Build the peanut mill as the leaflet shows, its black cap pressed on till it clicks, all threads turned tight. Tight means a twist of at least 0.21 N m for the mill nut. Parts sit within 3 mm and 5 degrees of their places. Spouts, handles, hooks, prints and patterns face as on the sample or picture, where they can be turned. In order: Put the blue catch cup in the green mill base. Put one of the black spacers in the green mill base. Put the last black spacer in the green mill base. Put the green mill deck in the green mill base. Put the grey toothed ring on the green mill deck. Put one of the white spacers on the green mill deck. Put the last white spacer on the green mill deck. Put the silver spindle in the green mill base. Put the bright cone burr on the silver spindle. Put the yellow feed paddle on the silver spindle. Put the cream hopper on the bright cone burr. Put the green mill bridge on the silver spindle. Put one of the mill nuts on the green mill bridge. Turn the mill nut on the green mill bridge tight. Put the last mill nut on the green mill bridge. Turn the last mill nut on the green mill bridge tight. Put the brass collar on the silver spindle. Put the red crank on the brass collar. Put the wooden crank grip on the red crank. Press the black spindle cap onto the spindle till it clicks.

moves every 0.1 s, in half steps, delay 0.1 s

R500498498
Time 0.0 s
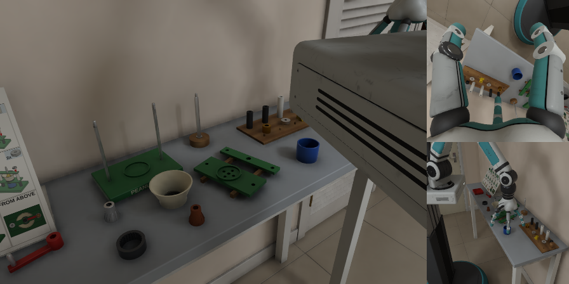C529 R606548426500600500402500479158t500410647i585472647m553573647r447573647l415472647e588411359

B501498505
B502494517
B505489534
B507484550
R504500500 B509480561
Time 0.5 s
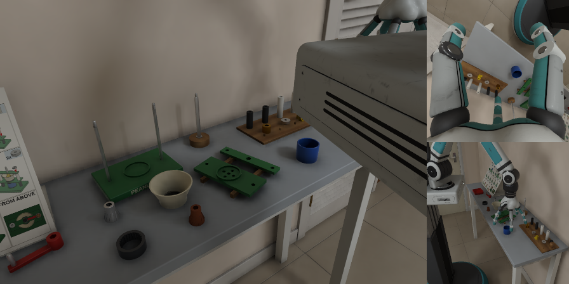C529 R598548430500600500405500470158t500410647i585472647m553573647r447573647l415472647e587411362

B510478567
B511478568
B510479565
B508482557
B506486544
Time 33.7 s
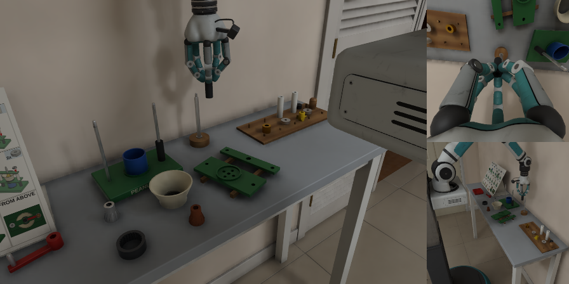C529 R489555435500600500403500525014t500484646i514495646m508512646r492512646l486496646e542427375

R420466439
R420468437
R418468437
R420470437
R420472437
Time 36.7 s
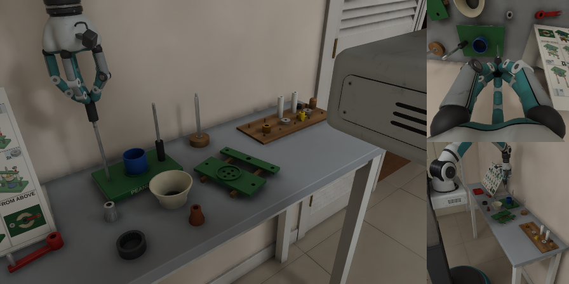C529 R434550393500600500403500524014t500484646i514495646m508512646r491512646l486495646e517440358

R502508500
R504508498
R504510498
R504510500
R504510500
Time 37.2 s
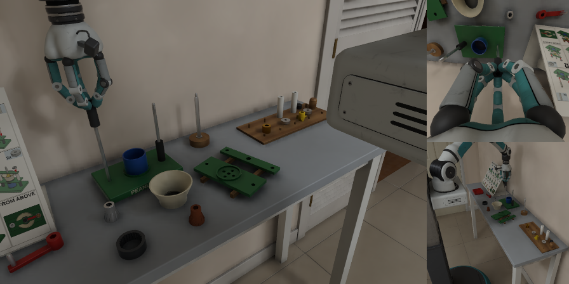C529 R433553393500600500403500524015t500484646i514495646m509512646r491512646l486496646e516442358

R504508500
hold
hold
hold
R502524500
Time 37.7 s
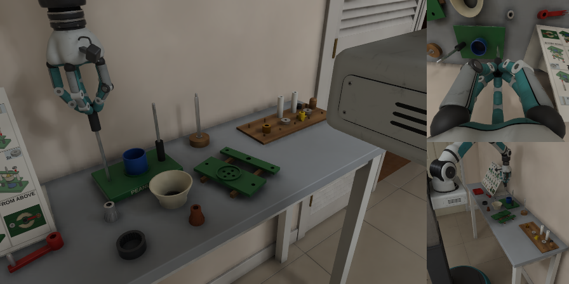C529 R434555393500600500403500524015t500484646i514495646m509512646r491512646l486496646e516442358

R502552500
R504578500
R504586500
R504590500
R504586500
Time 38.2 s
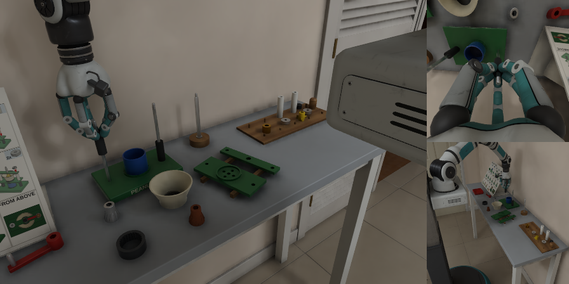C529 R433575393500600500403500524015t500484646i514495646m509512646r491512646l486496646e511453361

R504566500
R504544500
R504520500
hold
hold
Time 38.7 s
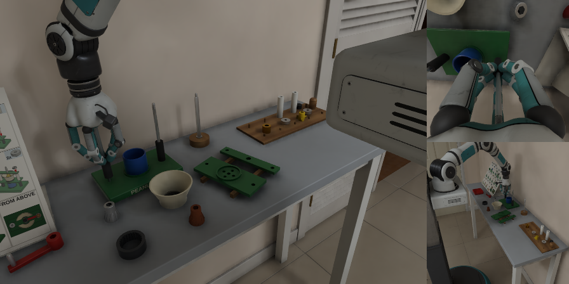C529 R433586393500600500403500524015t500484646i514495646m509512646r491512646l486496646e508460362

Rt500507497i489503494m495491495r505490495l510504494
Rt500502499i496501498m498497498r502497498l504501498
R504494500t500499500i501500500m501500500r500500499l499500500
Rm501500500r499500500
Rt500499500m501500500r499500500
Ri501500500m500500499r499500500l499500500
Rt500497499i503499499m502502499r498502499l497499499
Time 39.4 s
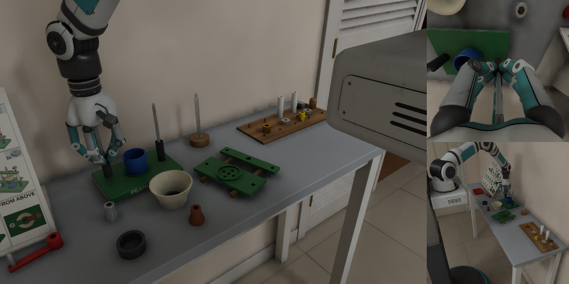C529 R434586393500600500403500524019t500483647i516495647m510514647r490514647l485495646e508460362

R502494498t500496499i504498499m503504499r497503499l496498499
R502480498t500497500i503499500l497499500
R502462500l497499501
R504436500t500499501i501500501m500501501l498499501
R504416500m500500501r500501501
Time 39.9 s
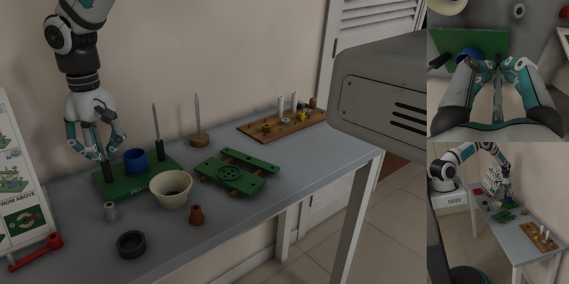C529 R434581393500600500403500524027t500479646i520494646m513518646r487517646l481494646e510455361

R502402500
R502404500
R502424500l499500500
R504450500
R504476500
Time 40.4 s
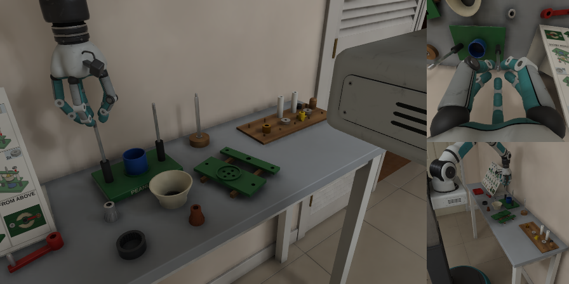C529 R434559393500600500403500524028t500478647i521494647m513518647r487518647l480493646e515444359

hold
hold
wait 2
Rt500496501i505498502m502503501r498503501l495498502
Rt500480505i519494505m512516505r488516505l474491507
Rt500456506i553483503m525535506r474535506l440480502
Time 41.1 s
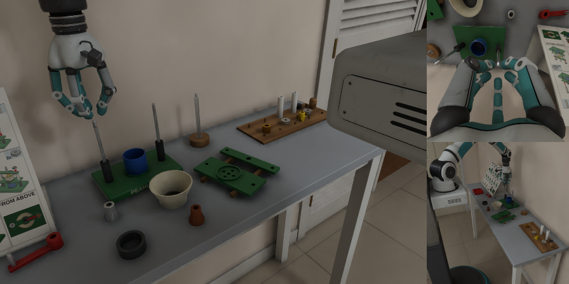C529 R434557393500600500403500524032t500476647i523493648m514519647r486519647l476492648e516443358

Rt500446501i581474485m532544501r467544501l425476488
Rt500453494i566478482m528538495r472538495l434479476
Rm518525493r482525493
Rt500488496i514495490
Ri509497492l494498494
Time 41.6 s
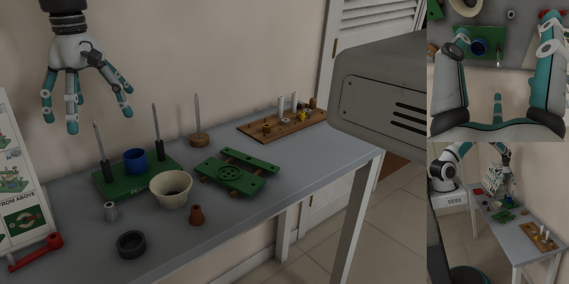C529 R434557393500600500403500524157t500412647i605466636m550569648r449569648l391465633e516443358

Ri507498494
hold
R508486499t500509500m498497500r502498500
R518468500500496500500t500512500m496494500r504495500
R544466500500486500500t500511500m494492500r506492500
